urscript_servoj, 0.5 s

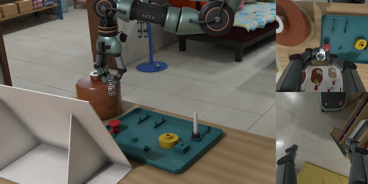R joints 15 -6 98 -7 -113 -91, 488 -203 199, 0 0 -100, 0 100 0, 126, tips 0 -75 146, 12 74 147, -12 74 147. L joints 20 11 85 12 -103 -30, 531 302 173, 4 -3 -100, -87 49 -5, 14, tips 0 16 145, 12 -14 146, -12 -16 146. Torso joints 931. Base. Camera 238 1530 645, 16 -91 -38, -99 -14 -7
servoj([0.2642, -0.1128, 1.7050, -0.1193, -1.9678, -1.5872]) # right
rq_move(0) # right
set_thumb([0.000, -0.075, 0.146]) # right
set_index([0.012, 0.074, 0.147]) # right
set_middle([-0.012, 0.074, 0.147]) # right
servoj([0.3504, 0.1890, 1.4826, 0.2131, -1.7929, -0.5244]) # left
rq_move(227) # left
set_thumb([0.000, 0.016, 0.145]) # left
set_index([0.012, -0.014, 0.146]) # left
set_middle([-0.012, -0.016, 0.146]) # left
set_torso([0.931])
set_base([0.000, 0.000, 0.0000])

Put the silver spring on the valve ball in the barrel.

servoj([0.2631, -0.1124, 1.7066, -0.1180, -1.9685, -1.5870]) # right
servoj([0.5792, -0.0423, 1.3645, -0.0144, -1.8917, -0.4979]) # left
rq_move(255) # left
set_thumb([0.000, 0.006, 0.141]) # left
set_index([0.012, -0.006, 0.144]) # left
set_middle([-0.012, -0.008, 0.143]) # left
set_base([0.000, 0.000, -0.0004])
